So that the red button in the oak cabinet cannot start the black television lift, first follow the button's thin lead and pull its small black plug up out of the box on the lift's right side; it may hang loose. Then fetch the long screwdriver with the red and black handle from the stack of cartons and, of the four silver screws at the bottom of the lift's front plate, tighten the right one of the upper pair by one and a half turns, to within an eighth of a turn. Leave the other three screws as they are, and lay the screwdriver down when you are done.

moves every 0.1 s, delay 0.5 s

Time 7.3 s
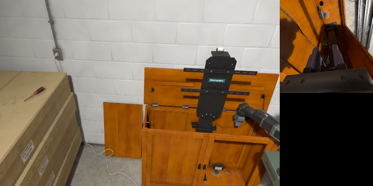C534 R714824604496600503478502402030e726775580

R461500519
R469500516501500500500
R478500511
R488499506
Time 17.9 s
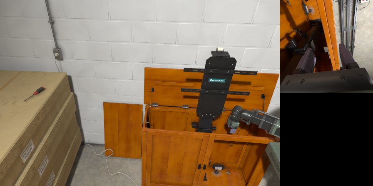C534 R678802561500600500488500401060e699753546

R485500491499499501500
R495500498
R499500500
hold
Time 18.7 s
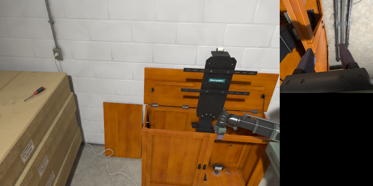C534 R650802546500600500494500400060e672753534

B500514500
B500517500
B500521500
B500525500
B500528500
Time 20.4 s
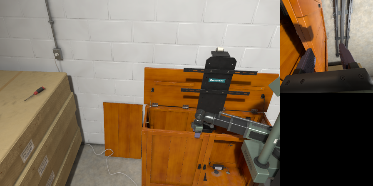C534 R605802551500600500494500400060e630753539

B500565500
B500567500
B500569499
B500571499
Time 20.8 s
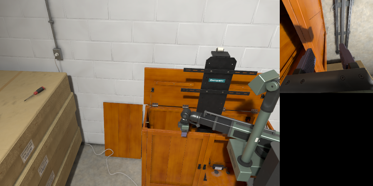C534 R579802554500600500494500400060e605753542

B500572500
B499572500
B499572500
B500574500
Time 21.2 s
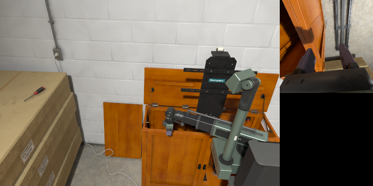C534 R554802556500600500494500400060e576753545

B500575500
B500575499
B500574499
B500574500
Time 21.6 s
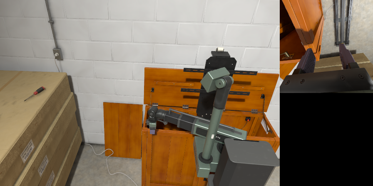C534 R519802560500600500494500400060e544753548

B500574500
B499573500
B499572500
B500572500
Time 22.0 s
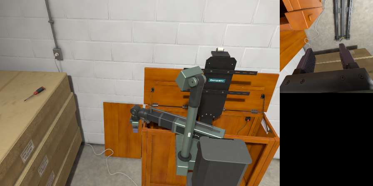C534 R486802564500600500493500400060e512753552

B500570500
B500569500
B500567499
B499566499
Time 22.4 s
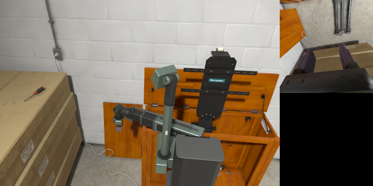C534 R457802567500600500493500400060e479753556

B499564500
B500562500
B500559500
B500556500
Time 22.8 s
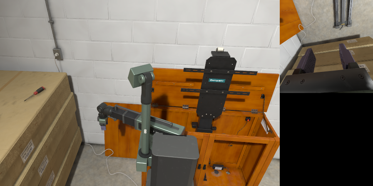C534 R422802571500600500493500400060e448753559

B500554500
B499552500
B499549500
B500545500
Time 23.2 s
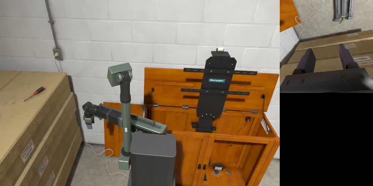C534 R397802574500600500493500400060e419753563

B500542499
B500539499
B500536500
B500532500
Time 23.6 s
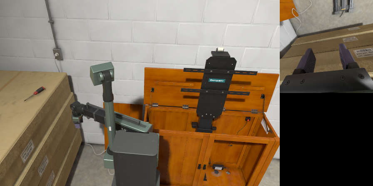C534 R370802577500600500493500400060e395753565

B500529500
B499525500
B499521500
B500518500
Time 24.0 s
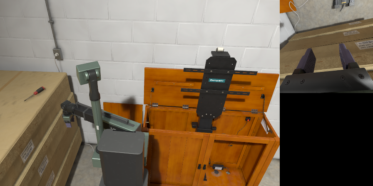C534 R352802579500600500493500400060e376753568

B501514500
B500510500
B499506500
hold
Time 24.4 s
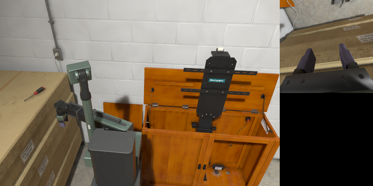C534 R340802580500600500493500400060e363753569

hold
hold
hold
hold
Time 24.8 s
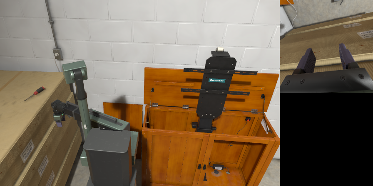C534 R334802581500600500493500400060e357753570

R500499500
R500496500e500496500
R500491500e500491500
R500486500e500486500
R500482500e500482500
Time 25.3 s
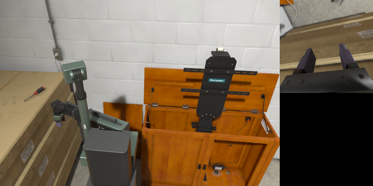C534 R334802581500600500493500400060e356753570

R500478500e500480500
R500474500e500478500
R500471500e500478500
R500471500e500479500
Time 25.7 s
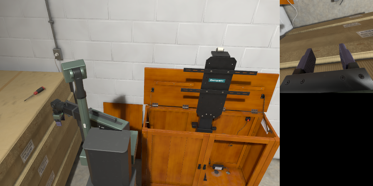C534 R334800581500600500493500400060e356751570

R500472500e500479500
R500471500e500479500
R500472500e500479500
R500472500e500479500
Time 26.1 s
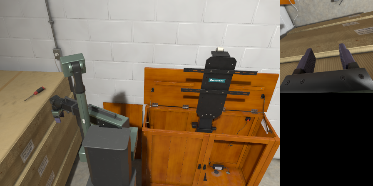C534 R334790581500600500493500400060e356742570

R500472500e500479500
R500472500e500479500
R500472500e500479500
R500471500e500479500
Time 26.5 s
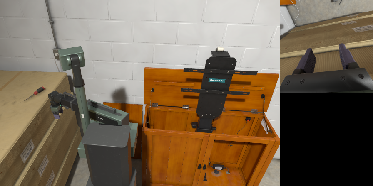C534 R334781581500600500493500400060e356732570

R500471500e500479500
R500472500e500479500
R500472500e500479500
R500472500e500479500
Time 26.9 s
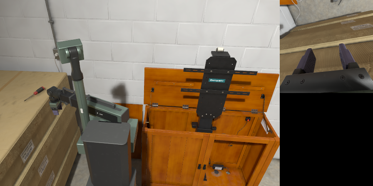C534 R334770581500600500493500400060e356722570

R500472500e500479500
R500472500e500479500
R500472500e500479500
R500472500e500479500
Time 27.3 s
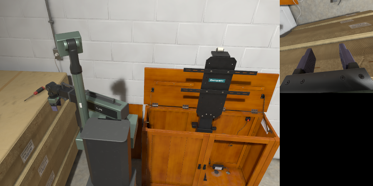C534 R334761581500600500493500400060e356712570

R500474500e500479500
R500478500e500479500
R500485500e500485500
R500493500e500493500
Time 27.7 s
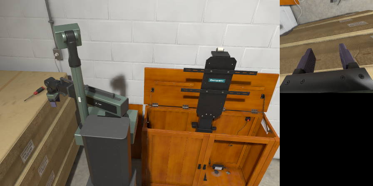C534 R334750581500600500493500400060e356702570

hold
R500500500
hold
hold
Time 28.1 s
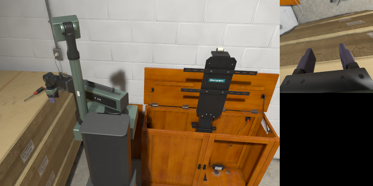C534 R334740581500600500493500400060e356692570

R489500511500492500500
R476499523500484500500
R465500534500477500500
R459500540500473500500
R456500542500471500500
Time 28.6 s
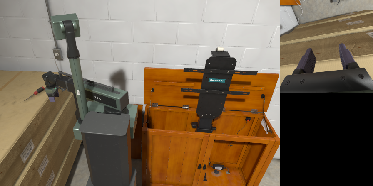C534 R334739581500600500493500400060e356690570

R455500543501470500500
R456500543501470501500
R457500543500470501500
R456500543500470500500
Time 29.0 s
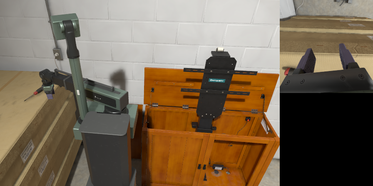C534 R325739590500600500515500401060e347690578

R457500541501472500500
R465500533501477501500
R476500524500483501500
R488500512500491500500
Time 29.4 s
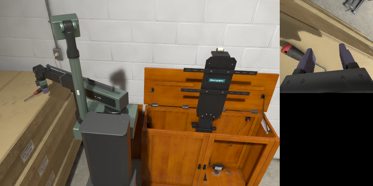C534 R303739611500600500562500421060e326690596

R496500504
hold
hold
hold
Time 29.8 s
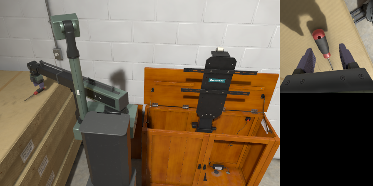C534 R286739627500600500587500451060e308690613

R500500493501500501500
R500500488
R500500491
hold
